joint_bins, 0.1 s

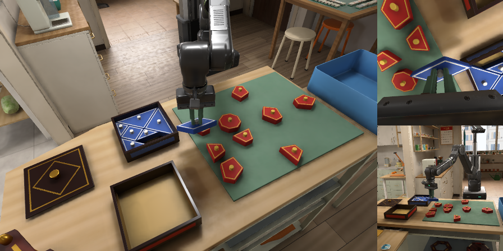R joints 29 54 54 0 72 -6, 593 -373 114, 0 0 -100, -40 -92 0, 13. Torso joints 473. Base. Camera 1046 -599 616, -64 28 -72, 45 89 -6

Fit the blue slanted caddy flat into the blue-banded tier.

135 130 124 128 130 121 0 128 128 128 128
